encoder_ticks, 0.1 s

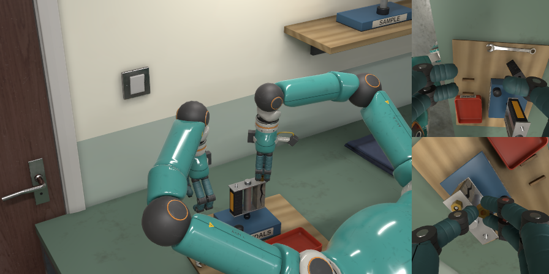R joints 146 48 -82 95 119 -95 -55, 443 -13 1082, 6 -1 -100, -69 72 -5, 3, tips 0 -11 145, 12 9 147, -12 10 147. L joints 156 82 -98 105 -55 101 40, 431 232 1110, 0 0 -100, 97 -26 0, 45, tips 0 32 129, 12 -30 131, -12 -30 131. Torso joints 386. Base. Camera -500 986 1962, 67 -57 -49, -65 -76 -1
3708,2600,1114,3127,3406,970,1422,3,0,-11,145,12,9,147,-12,10,147,3819,2976,938,3238,1424,3198,2502,45,0,32,129,12,-30,131,-12,-30,131,386,0,0,2048

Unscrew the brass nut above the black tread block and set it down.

3735,2632,1087,3177,3423,992,1722,0,0,-4,142,12,3,145,-12,5,145,3820,2976,938,3238,1424,3198,2502,45,0,32,129,12,-31,131,-12,-31,131,386,0,0,2048
